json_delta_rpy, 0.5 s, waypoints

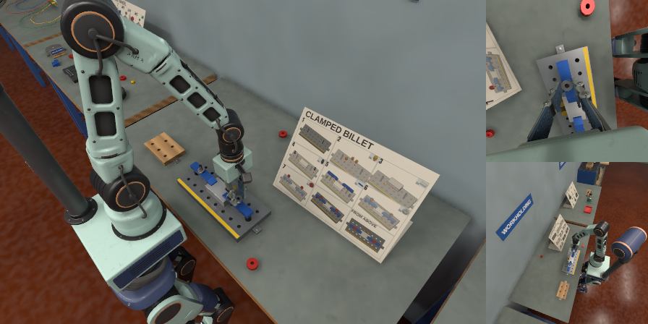R 297 -99 106, 0 0 -100, -100 0 0, 26. Base. Camera -43 -572 869, 43 54 -73, 73 -68 -7

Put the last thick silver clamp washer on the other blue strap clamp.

{"arm": {"position": {"x": 0.0, "y": -0.2, "z": -12.5}, "grip": 0.00}}
